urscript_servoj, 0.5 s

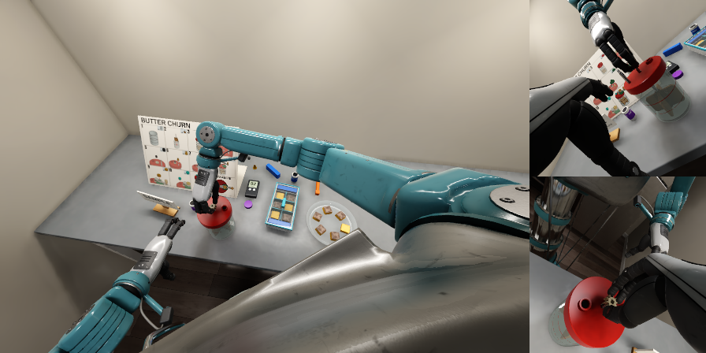R joints 60 12 -65 69 92 -87 -82, 411 -8 173, 0 2 -100, -66 75 1, 14, tips 15 31 124, 23 61 125, 6 60 125. L joints 2 49 -49 133 -11 -46 50, 339 121 143, 33 -17 -93, -82 44 -37, 96, tips 16 25 116, 21 -119 116, 4 -119 117. Torso joints 494. Base. Head -27 51. Camera 90 -34 665, 56 -28 -78, -45 -89 0
servoj([1.0426, 0.2057, -1.1356, 1.2065, 1.6078, -1.5221, -1.4258]) # right
rq_move(218) # right
set_thumb([0.015, 0.031, 0.124]) # right
set_index([0.023, 0.061, 0.125]) # right
set_middle([0.006, 0.060, 0.125]) # right
servoj([0.0382, 0.8486, -0.8625, 2.3196, -0.1974, -0.8043, 0.8713]) # left
rq_move(0) # left
set_thumb([0.016, 0.025, 0.116]) # left
set_index([0.021, -0.119, 0.116]) # left
set_middle([0.004, -0.119, 0.117]) # left
set_torso([0.494])
set_base([0.000, 0.000, 0.0000])
set_head([-0.4630, 0.8976])

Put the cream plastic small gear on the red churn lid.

servoj([1.0325, 0.1991, -1.1396, 1.1852, 1.5993, -1.5123, -1.4456]) # right
rq_move(253) # right
set_thumb([0.015, 0.043, 0.121]) # right
set_index([0.023, 0.057, 0.123]) # right
set_middle([0.006, 0.053, 0.122]) # right
set_thumb([0.015, 0.026, 0.115]) # left
set_index([0.021, -0.120, 0.116]) # left
set_base([0.000, 0.000, 0.0004])
